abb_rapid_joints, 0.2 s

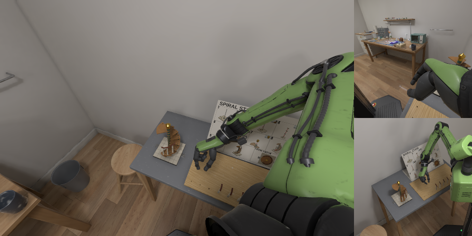R joints -56 112 111 36 88, 301 -253 208, -41 38 -83, 62 78 5, 5, tips 15 32 124, 16 61 125, 7 43 74, -10 40 66. Torso joints 808. Base. Head -29 46. Camera 121 -39 764, 61 -33 -72, -48 -88 0
MoveAbsJ [-55.6,112.2,110.9,35.9,88.3], vmax, fine, tool0;
g_MoveTo 5.1;
Set_thumb [15.3,32.1,123.9];
Set_index [15.5,60.9,125.4];
Set_middle [6.5,43.5,74.4];
Set_ring [-9.7,40.3,65.7];
Set_torso [807.7];
Set_base [0.0,0.0,0.0];
Set_head [-28.6,45.9];

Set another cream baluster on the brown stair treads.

MoveAbsJ [-55.6,112.3,111.0,35.7,88.4], vmax, fine, tool0;
g_MoveTo 5.6;
Set_thumb [15.3,31.9,123.9];
Set_index [15.4,61.1,125.5];
Set_middle [6.5,43.5,74.5];
Set_ring [-9.6,40.3,65.8];
Set_base [0.0,0.0,-6.2];
